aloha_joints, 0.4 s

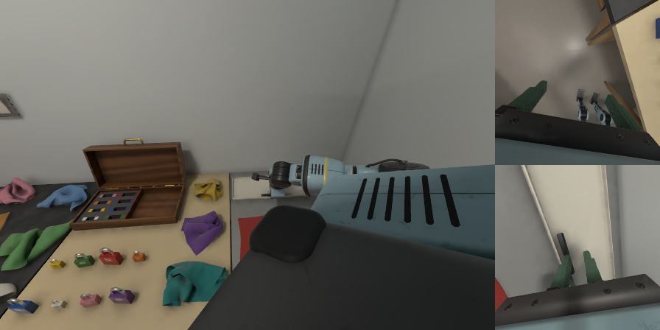R joints -10 73 11 106 36 -64 -15, 393 -628 855, 35 -44 -83, 52 -64 56, 24. L joints 86 43 -67 89 73 -97 42, 535 275 931, 0 0 -100, 0 -100 0, 110. Torso joints 465. Base. Head -54 34. Camera 127 -71 1401, 48 -67 -56, -81 -58 0
[1.502, 0.750, -1.167, 1.560, 1.279, -1.685, 0.736, 1.00, -0.175, 1.278, 0.189, 1.845, 0.627, -1.112, -0.254, 0.22, 0.465, 0.000, 0.000, 0.000, -0.948, 0.601]

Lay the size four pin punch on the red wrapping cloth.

[1.503, 0.748, -1.168, 1.558, 1.279, -1.686, 0.736, 1.00, -0.116, 1.289, 0.131, 1.799, 0.642, -1.088, -0.269, 0.22, 0.465, 0.000, 0.000, 0.000, -0.947, 0.601]
